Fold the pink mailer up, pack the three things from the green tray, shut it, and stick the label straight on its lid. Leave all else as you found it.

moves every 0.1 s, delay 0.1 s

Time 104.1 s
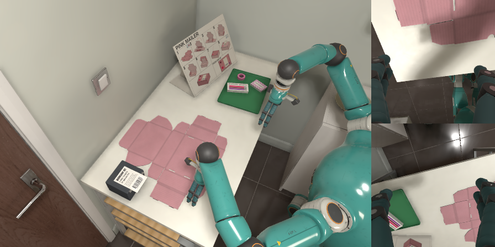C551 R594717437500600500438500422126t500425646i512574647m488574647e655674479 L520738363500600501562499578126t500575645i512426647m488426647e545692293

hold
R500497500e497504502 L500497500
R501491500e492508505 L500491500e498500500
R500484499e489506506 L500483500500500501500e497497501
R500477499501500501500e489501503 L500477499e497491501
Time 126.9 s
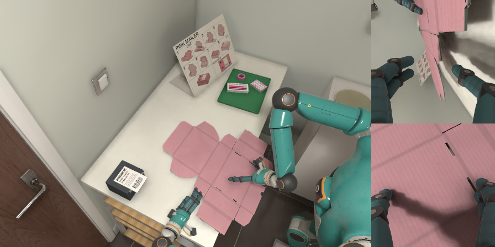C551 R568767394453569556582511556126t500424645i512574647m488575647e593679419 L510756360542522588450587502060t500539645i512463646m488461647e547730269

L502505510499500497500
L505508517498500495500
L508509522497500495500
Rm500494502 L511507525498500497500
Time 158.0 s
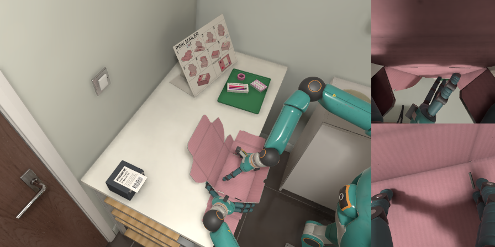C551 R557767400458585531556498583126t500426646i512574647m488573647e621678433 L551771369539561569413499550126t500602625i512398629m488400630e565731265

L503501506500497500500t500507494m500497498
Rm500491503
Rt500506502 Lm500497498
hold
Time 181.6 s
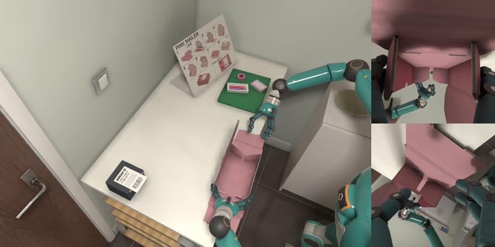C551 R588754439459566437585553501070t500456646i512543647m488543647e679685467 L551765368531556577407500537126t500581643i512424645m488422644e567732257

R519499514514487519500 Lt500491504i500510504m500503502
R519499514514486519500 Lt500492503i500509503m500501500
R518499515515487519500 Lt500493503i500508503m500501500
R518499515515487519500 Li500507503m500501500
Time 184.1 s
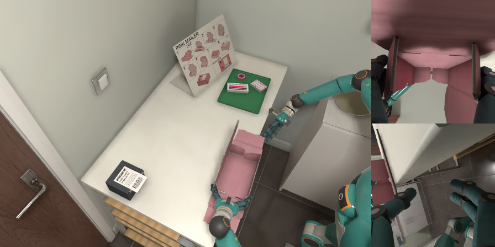C551 R606783453435553445541585534051t500466646i512533647m488533647e695699467 L551765368531556577407501537126t500581643i512424645m488422644e567732257

R488502483t500504500i500496500m500496500 Lm500501500
R490497481t500511497i500490498m500491498 Lt500491504i500511504m500505502
R492489485t500500501i500499500m500499500 Lt500490504i500512504m500507503
R495482491 Lm500507503
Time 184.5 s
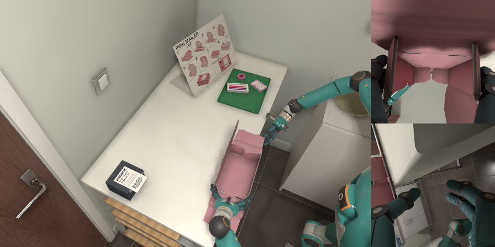C551 R602782446435553446541585534037t500473644i512527646m488528646e694700468 L551765368531556577407501537126t500581643i512424645m488422644e567732257

R497477495t500495502 Lt500489504i500513504m500508503
R497475495t500496501e503481500 Lt500489505i500514505m500509504
R497473495500499501500t500496500e503481500 Lt500490505i500511504m500506503
R497473494499498501500e505482499 Lt500491504i500509503m500502501
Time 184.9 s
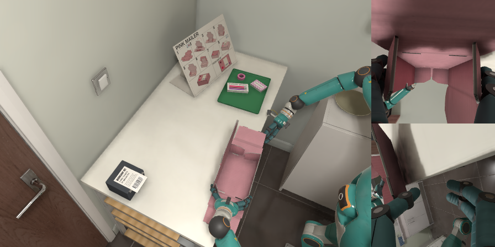C551 R600772444435553445541585534041t500471646i512529646m488529646e695694468 L551765368531556576407501538126t500581642i512425645m488423644e567731257

R498474493498498501500 Lt500492504i500508503m500501500
R495472493498496502500 Li500507502m500500499
R491478490498492502500 Lt500493503i500506502
R484479490498488502500 Lt500492504i500509503m500503502
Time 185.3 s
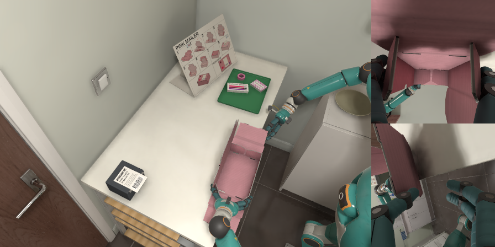C551 R599761440437550441537587534043t500469646i512529646m488529646e696688467 L551765368531556577407501538126t500582642i512424645m488421643e568731257

R479483489498484502500 Lt500489505i500512504m500507504
R477486487499483501500 Lt500487505i500515505m500512505
R476488484501482500500t500499500 Lt500486505i500516505m500514505
R476490482503483498500t500499500 Lt500488505i500513504m500509504
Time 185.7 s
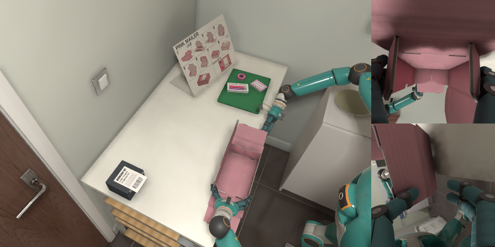C551 R591754435451548427527588539043t500469645i512529646m488529646e687690468 L551765368531556577407501537126t500581643i512425645m488423644e568731257

R478491479506486496500t500499500 Lt500490504i500510503m500504501
R480492477508490496500t500499500 Lt500491504i500508503m500501501
R482493476508495497500t500500501e478489497 Lt500492504i500507503m500500499
R484496474508499496500e482487497 Lm500499500
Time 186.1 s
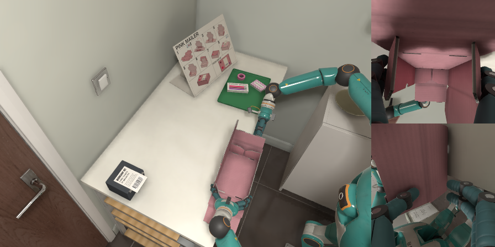C551 R582750425468556424522583552043t500469645i512529646m488529646e673691467 L551765368531556577407501537126t500581642i512425645m488422644e568731257

R486497474511500495500e480481495 Lt500493503i500506502
R488497475516501494500e480475493 Lt500492504i500509503m500502501
R491501479521502493500t500498500 Li500508503
R493504483524503493500 Lt500492504i500510504m500504502
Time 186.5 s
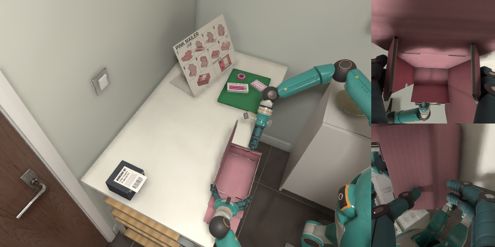C551 R577749415472572437528569567040t500472646i512529646m488529646e664683464 L551765368531556577407500537126t500581643i512424645m488421644e567731257

R495506488526503494500t500497500 Lt500491504i500511504m500505502
R497507491525504496500t500497500 Lt500490504
R499507494520503498500 Lt500491504i500510503
R500506497515502499500
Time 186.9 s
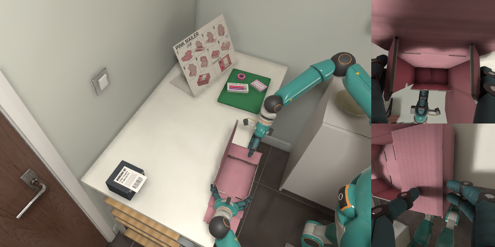C551 R575752411475591467535540585042t500470645i512529646m488529646e654670458 L551765368531556577407500537126t500581643i512424645m488422644e567731257

Li500511504
R500502500503501499500 Li500509503m500502501
Lt500492503i500508503m500501500
Lt500493503i500507502m500499500
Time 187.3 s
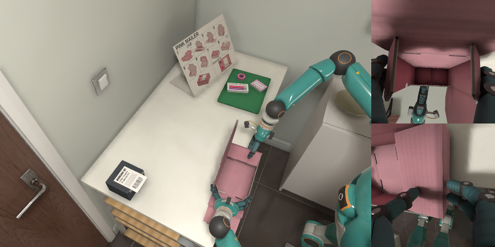C551 R576753411475594477537531587043t500469645i512529646m488529646e651665455 L551765368531556576407500537126t500581643i512425645m488422644e567732257

R500503500502500500500t500504500i500497500m500497500 Li500506502
R499505499507501501500t500505499e491492493 Lt500494503i500506502m500499500
R498507498511501502500t500515497i500489498m500489498e486486485 L501501501i500506502
R497507498514502502500t500523492i500483495m500482495e483484484 L501501501
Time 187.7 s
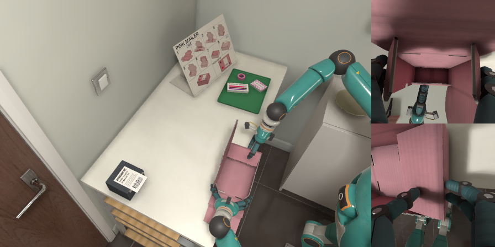C551 R575753411473595484537526589039t500471645i512527646m488527646e649664454 L551765368531556576407500537126t500581642i512424645m488420643e567731257

R497507499513502501500t500519494i500485496m500485496e483489485 L501501502
R497505498507501501500t500513496i500488497 L501501502i500505502m500499499
Rt500503500i500493499m500493499
Rt500498502i500497500m500496500
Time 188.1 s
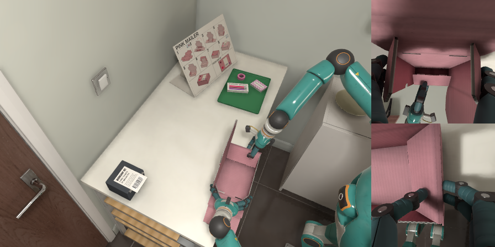C551 R575755411471596498539513591021t500483642i512521645m488522644e643659448 L551766368531557577407500537126t500582642i512424645m488420643e567731257

Rt500496502i500499500m500498501
Rt500495502i500500501m500499501 Li500506502m500501500
Rt500494502m500500501 Lt500492504i500508503m500502501
Rt500494502i500500501 Li500509504
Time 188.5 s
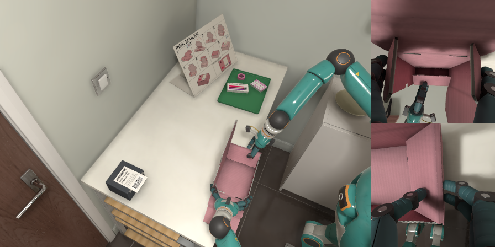C551 R575755411471596498539513591025t500481643i512523646m488523645e643659448 L551766368530557577407500537126t500582642i512424645m488420643e567731257

R498504499501500501500t500494502m500500501 Lt500488505i500513505m500506503
R495506501504500504500i500501500 Lt500479508i500521506m500514505
R491509504508500507500t500496501m500500501 Lt500467509i500531506m500523507
R487512506511501510500t500496501 Lt500465509i500533506m500524506
